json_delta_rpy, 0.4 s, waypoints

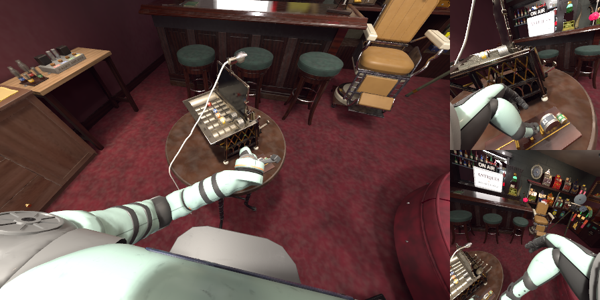R 305 -152 666, 27 40 -87, 82 -57 0, 81, tips 13 -10 103, 18 89 104, 3 90 105. L 427 -31 86, 37 -43 -83, -77 -64 -1, 19, tips 13 -18 104, 13 -61 105, 5 -37 63. Base. Head 11 52. Camera 69 13 588, 60 12 -79, 19 -98 0

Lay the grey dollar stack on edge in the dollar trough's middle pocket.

{"right": {"position": {"x": 0.1, "y": 0.2, "z": 0.0}, "rotation": {"roll": -0.1, "pitch": 0.0, "yaw": 0.0}}, "left": {"position": {"x": 16.6, "y": -19.3, "z": -37.7}, "rotation": {"roll": -1.2, "pitch": 0.1, "yaw": 1.6}, "grip": 0.24, "thumb": {"thumb_x": 0.2, "thumb_y": -0.5, "thumb_z": 0.0}, "index": {"index_x": 0.0, "index_y": 1.5, "index_z": 0.0}, "middle": {"middle_x": 0.0, "middle_y": 0.0, "middle_z": 0.1}}, "base": {"forward": 0.1, "left": 0.0, "turn_left": 0.0}}
